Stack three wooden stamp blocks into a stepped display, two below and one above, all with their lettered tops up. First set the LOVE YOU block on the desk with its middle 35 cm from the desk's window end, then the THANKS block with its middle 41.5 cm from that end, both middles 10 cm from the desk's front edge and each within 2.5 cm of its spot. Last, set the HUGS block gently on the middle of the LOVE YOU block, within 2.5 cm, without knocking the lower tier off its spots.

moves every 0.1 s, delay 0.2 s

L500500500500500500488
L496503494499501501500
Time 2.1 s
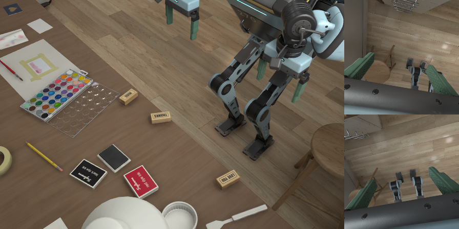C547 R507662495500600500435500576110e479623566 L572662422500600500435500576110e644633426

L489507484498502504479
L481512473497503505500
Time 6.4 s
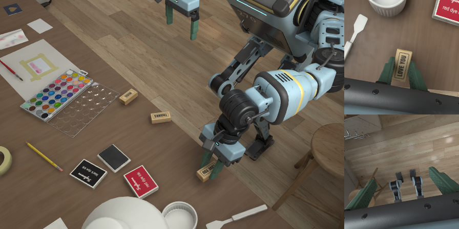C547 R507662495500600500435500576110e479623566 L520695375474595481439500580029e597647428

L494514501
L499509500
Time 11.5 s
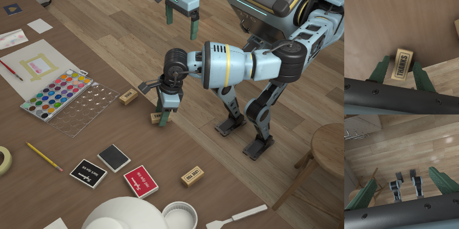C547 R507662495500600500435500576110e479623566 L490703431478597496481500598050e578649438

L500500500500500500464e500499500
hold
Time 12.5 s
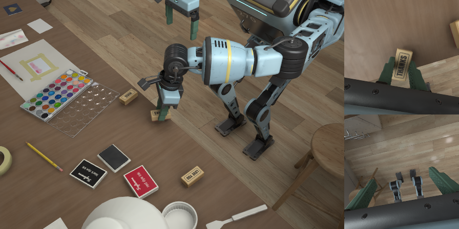C547 R507662496500600500435500576110e479623566 L490696429478597495477500597029e579645439

L513491455500486500500
L514497452500486500500e502500498
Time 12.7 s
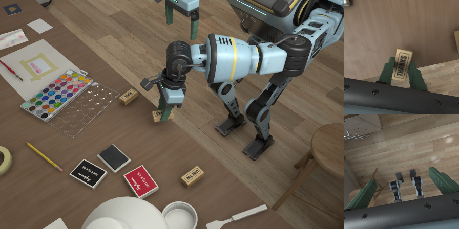C547 R507662495500600500435500576110e479623566 L493692421478597493468500595029e580643438

L515501452499487500500
L514505453499487500500
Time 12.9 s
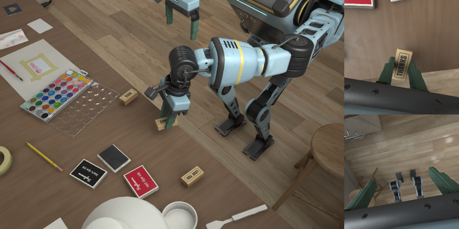C547 R507662495500600500435500576110e479623566 L496691410480597491458499591029e581643437

L513509457500486500500
L510515465500486500500
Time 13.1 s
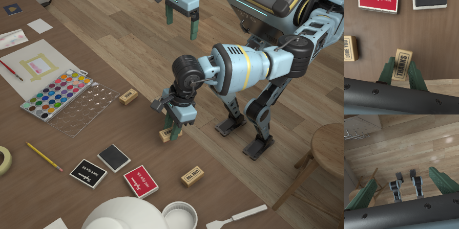C547 R507662495500600500435500576110e479623566 L500692400481597489449500586029e580644438

L507518475499488500500
L504519486499493500500
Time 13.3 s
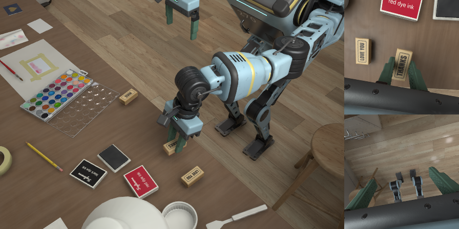C547 R507662495500600500435500576110e479623566 L502695392482598487440499580029e578647439

L501516495
L500510499
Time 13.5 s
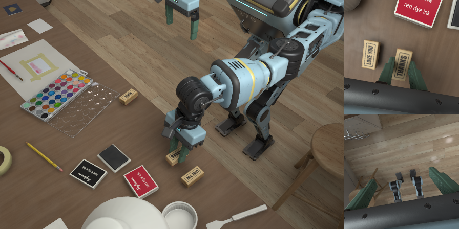C547 R507662495500600500435500576110e479623566 L503699389483597486436500576029e576649440

hold
hold
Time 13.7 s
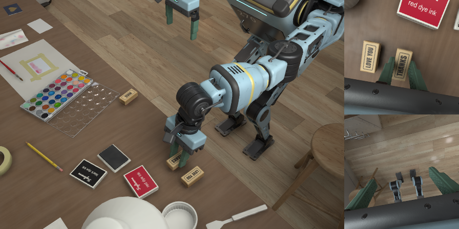C547 R507662495500600500435500576110e479623566 L503702388483597485435500576029e576650440

hold
L500501501
L500503501
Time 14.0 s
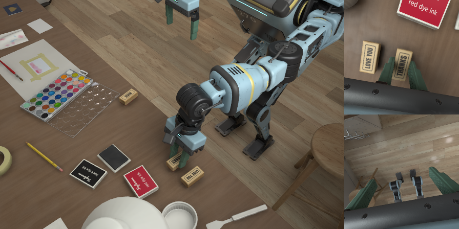C547 R507662495500600500435500576110e479623566 L503702388483597485435500576029e577650440

L500504500
L499504500
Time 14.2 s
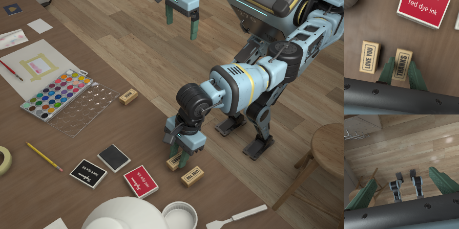C547 R507662495500600500435500576110e479623566 L503702388483597485435500576029e577651439

L499503500
L500502500500500500521
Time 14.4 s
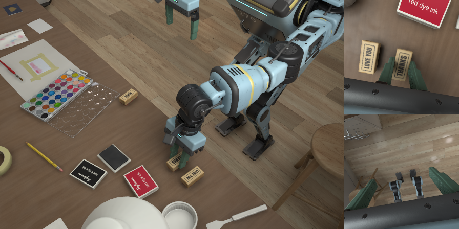C547 R507662495500600500435500576110e479623566 L503703388483597485435500576029e577651440

hold
L500501500
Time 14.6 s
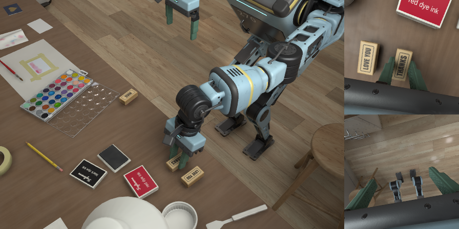C547 R507662495500600500435500576110e479623566 L503703388483597485436500576031e576651440

hold
hold
